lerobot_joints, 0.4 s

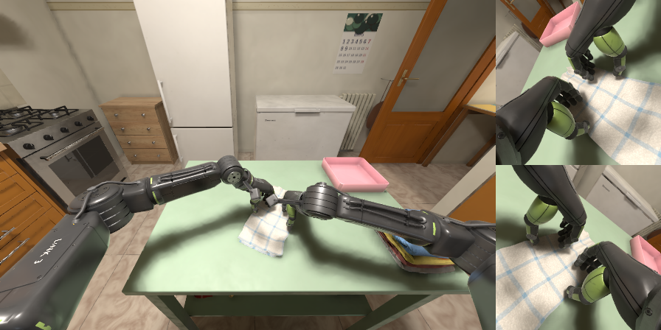R joints 71 45 -79 121 41 -81 77, 473 -125 836, 2 7 -100, 100 0 2, 41, tips 15 19 124, 21 74 126, 4 74 125, -13 75 121, -28 77 109. L joints 78 22 -83 88 77 -54 10, 513 -42 833, -5 -4 -100, -54 84 0, 40, tips 15 -19 124, 21 -74 125, 4 -74 126, -13 -75 121, -28 -77 109. Torso joints 325. Base. Camera 111 1 1309, 81 2 -58, 2 -100 0
{"right_j1.pos": 71.4, "right_j2.pos": 44.9, "right_j3.pos": -79.2, "right_j4.pos": 121.4, "right_j5.pos": 41.4, "right_j6.pos": -81.3, "right_j7.pos": 77.4, "right_grip.pos": 42, "right_thumb_x.pos": 14.9, "right_thumb_y.pos": 18.8, "right_thumb_z.pos": 124.2, "right_index_x.pos": 21.2, "right_index_y.pos": 74.4, "right_index_z.pos": 125.6, "right_middle_x.pos": 4.0, "right_middle_y.pos": 74.5, "right_middle_z.pos": 125.5, "right_ring_x.pos": -12.5, "right_ring_y.pos": 75.0, "right_ring_z.pos": 121.4, "right_little_x.pos": -27.7, "right_little_y.pos": 76.7, "right_little_z.pos": 108.9, "left_j1.pos": 78.3, "left_j2.pos": 21.9, "left_j3.pos": -83.4, "left_j4.pos": 87.7, "left_j5.pos": 76.7, "left_j6.pos": -54.5, "left_j7.pos": 9.8, "left_grip.pos": 42, "left_thumb_x.pos": 15.0, "left_thumb_y.pos": -19.3, "left_thumb_z.pos": 124.2, "left_index_x.pos": 21.2, "left_index_y.pos": -74.1, "left_index_z.pos": 125.4, "left_middle_x.pos": 3.9, "left_middle_y.pos": -74.3, "left_middle_z.pos": 125.6, "left_ring_x.pos": -12.6, "left_ring_y.pos": -75.1, "left_ring_z.pos": 121.2, "left_little_x.pos": -27.9, "left_little_y.pos": -77.1, "left_little_z.pos": 109.4, "t1.pos": 324.6, "forward.pos": 0.0, "left.pos": 0.0, "turn_left.pos": 0.0}

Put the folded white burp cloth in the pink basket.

{"right_j1.pos": 68.5, "right_j2.pos": 45.0, "right_j3.pos": -80.5, "right_j4.pos": 120.5, "right_j5.pos": 38.2, "right_j6.pos": -78.5, "right_j7.pos": 77.1, "right_grip.pos": 42, "right_thumb_x.pos": 14.9, "right_thumb_y.pos": 18.7, "right_thumb_z.pos": 123.9, "right_index_x.pos": 21.2, "right_index_y.pos": 74.3, "right_index_z.pos": 125.6, "right_middle_x.pos": 4.0, "right_middle_y.pos": 74.8, "right_middle_z.pos": 125.4, "right_ring_x.pos": -12.6, "right_ring_y.pos": 74.9, "right_ring_z.pos": 121.4, "right_little_x.pos": -27.6, "right_little_y.pos": 77.1, "right_little_z.pos": 108.9, "left_j1.pos": 76.0, "left_j2.pos": 21.6, "left_j3.pos": -84.1, "left_j4.pos": 86.9, "left_j5.pos": 75.5, "left_j6.pos": -52.7, "left_j7.pos": 8.3, "left_grip.pos": 41, "left_thumb_x.pos": 15.3, "left_thumb_y.pos": -19.6, "left_thumb_z.pos": 124.3, "left_index_x.pos": 21.1, "left_index_y.pos": -73.5, "left_index_z.pos": 125.0, "left_middle_x.pos": 3.9, "left_middle_y.pos": -74.9, "left_middle_z.pos": 125.8, "left_ring_x.pos": -12.6, "left_ring_y.pos": -74.9, "left_ring_z.pos": 121.2, "left_little_x.pos": -27.8, "left_little_y.pos": -77.0, "left_little_z.pos": 109.4, "t1.pos": 324.6, "forward.pos": 0.0, "left.pos": 0.1, "turn_left.pos": 0.0}
